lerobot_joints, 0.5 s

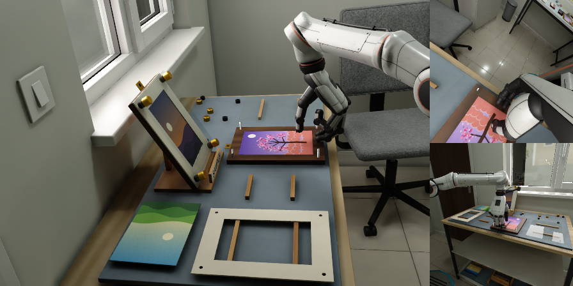R joints 57 51 40 -50 118 89, 426 -624 68, 41 -6 -91, -91 9 -41, 39, tips 21 36 177, 34 96 178, 9 97 178, -14 57 93, -31 55 84. Torso joints 327. Base. Camera 552 486 632, 12 -88 -47, -99 -8 -10
{"j1.pos": 57.4, "j2.pos": 51.0, "j3.pos": 40.0, "j4.pos": -50.3, "j5.pos": 118.2, "j6.pos": 88.7, "grip.pos": 28, "thumb_x.pos": 21.2, "thumb_y.pos": 36.3, "thumb_z.pos": 176.8, "index_x.pos": 33.8, "index_y.pos": 96.2, "index_z.pos": 178.0, "middle_x.pos": 8.8, "middle_y.pos": 96.7, "middle_z.pos": 178.1, "ring_x.pos": -13.8, "ring_y.pos": 56.7, "ring_z.pos": 93.4, "little_x.pos": -30.6, "little_y.pos": 55.2, "little_z.pos": 84.2, "t1.pos": 327.1, "forward.pos": 0.0, "left.pos": 0.0, "turn_left.pos": 0.0}

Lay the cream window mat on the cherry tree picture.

{"j1.pos": 57.4, "j2.pos": 50.9, "j3.pos": 39.0, "j4.pos": -51.3, "j5.pos": 119.9, "j6.pos": 87.5, "grip.pos": 28, "thumb_x.pos": 20.9, "thumb_y.pos": 35.8, "thumb_z.pos": 176.9, "index_x.pos": 33.8, "index_y.pos": 96.1, "index_z.pos": 178.0, "middle_x.pos": 8.9, "middle_y.pos": 96.8, "middle_z.pos": 178.3, "ring_x.pos": -13.8, "ring_y.pos": 56.5, "ring_z.pos": 92.8, "little_x.pos": -30.4, "little_y.pos": 55.1, "little_z.pos": 84.2, "t1.pos": 327.2, "forward.pos": -0.1, "left.pos": 0.0, "turn_left.pos": 0.0}
